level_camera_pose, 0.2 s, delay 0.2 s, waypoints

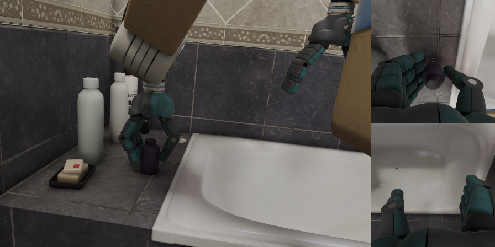R 379 78 793, 0 100 0, -99 0 14, 156, tips 0 -96 181, 43 93 184, 14 93 184, -14 93 184, -43 93 184. L -77 310 821, 0 100 -1, 99 0 -14, 48, tips 0 40 181, 43 -34 184, 14 -34 184, -14 -34 184, -43 -34 184. Camera 373, 2 26 97, 100 -8 0
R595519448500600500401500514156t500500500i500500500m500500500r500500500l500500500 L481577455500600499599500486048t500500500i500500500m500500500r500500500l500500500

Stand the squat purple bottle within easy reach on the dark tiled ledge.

L481577455500600500599500486031t500488497i500504499m500504499r500505499l500504499
